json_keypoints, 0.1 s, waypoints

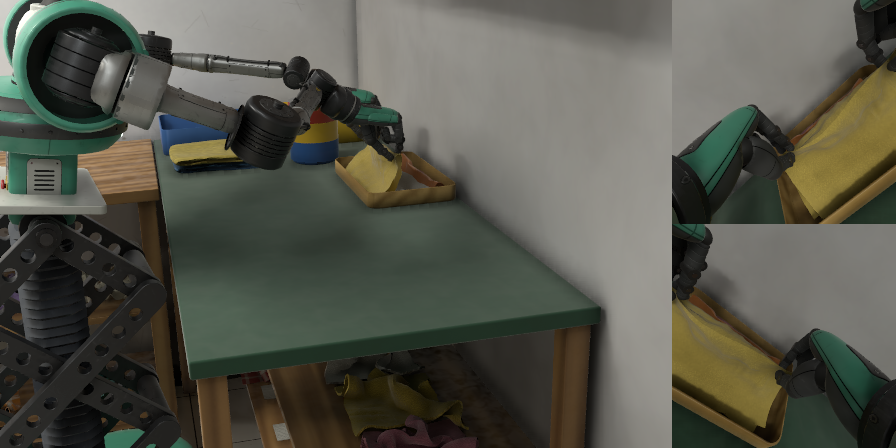R 669 28 95, 32 0 -95, 95 -4 32, 0, tips 16 43 122, 16 58 123, 7 45 63, -10 43 56, -22 42 51. L 708 212 95, 33 -9 -94, -88 33 -34, 1, tips 15 -33 123, 20 -47 124, 4 -51 124, -13 -47 122, -28 -49 109. Base. Camera -80 -1591 533, 34 89 -31, 93 -37 -4
{"right": {"points": [630.3, 28.2, 208.8, 659.1, 28.2, 91.9, 678.0, 27.3, 98.3], "thumb": [16.2, 42.5, 121.9], "index": [16.2, 57.6, 123.1], "middle": [6.9, 45.0, 63.0], "ring": [-10.0, 43.3, 55.5], "little": [-22.0, 41.9, 50.6]}, "left": {"points": [668.2, 223.3, 207.9, 698.8, 215.7, 91.6, 717.6, 208.6, 99.0], "thumb": [15.2, -32.5, 123.3], "index": [20.4, -46.5, 124.3], "middle": [4.2, -51.3, 124.2], "ring": [-12.9, -47.3, 121.7], "little": [-28.0, -49.3, 109.3]}, "base": [0.0, 0.0, 0.000]}

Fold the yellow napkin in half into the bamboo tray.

{"right": {"points": [645.1, 25.1, 196.0, 673.4, 25.3, 78.9, 692.4, 24.4, 85.2], "thumb": [16.2, 43.7, 121.5], "index": [16.3, 56.1, 122.8], "middle": [6.9, 45.1, 63.0], "ring": [-10.2, 43.6, 55.4], "little": [-21.6, 41.9, 50.6]}, "left": {"points": [685.5, 220.8, 197.2, 713.5, 214.5, 80.2, 731.7, 207.5, 86.7], "thumb": [16.2, -40.3, 121.2], "index": [19.9, -41.8, 122.8], "middle": [4.2, -51.8, 124.2], "little": [-27.9, -49.8, 109.3]}}
